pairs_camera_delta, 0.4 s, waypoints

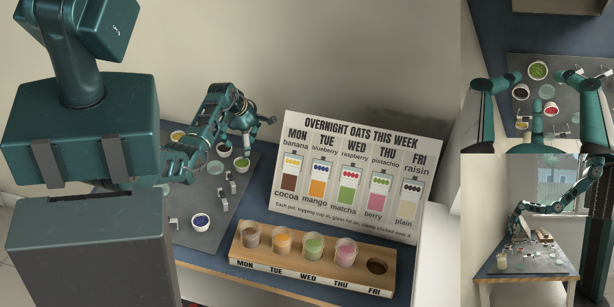R 35 -25 1608, 2 72 70, -73 49 -48, 62, tips 0 -39 152, 34 20 152, -34 20 152. Base. Camera 2012, -2 -72 -70

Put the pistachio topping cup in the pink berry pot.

position x=+1 y=+36 z=+35 rotation rx=+0.0 ry=+0.2 rz=+0.2 grip=-1 thumb thumb_x=+0 thumb_y=+1 thumb_z=+0 index index_x=-1 index_y=+0 index_z=+0 middle middle_x=+1 middle_y=+0 middle_z=+0 | base forward=+0 left=+0 turn_left=+0.0
